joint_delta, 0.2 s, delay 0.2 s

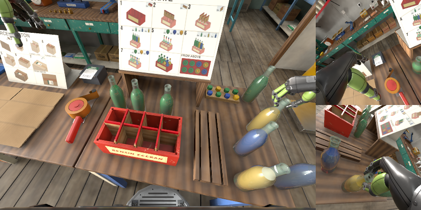R joints 105 86 -106 83 125 -73 -67, 416 -470 204, 0 0 -100, 51 86 0, 19, tips 15 29 124, 24 63 125, 6 63 125, -10 40 61, -21 41 55. L joints 106 63 -70 87 81 -91 22, 522 386 416, 0 0 -100, -100 -1 0, 96, tips 15 12 123, 21 -106 124, 4 -106 125, -13 -107 122, -28 -104 102. Torso joints 458. Base. Head 0 52. Camera 98 0 600, 62 0 -78, 0 -100 0

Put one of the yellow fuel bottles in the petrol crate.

R527502534533481465559485t502524492i497486496m500488495r500501497l500500497 L500502500501501500500500 B500500500 E500500
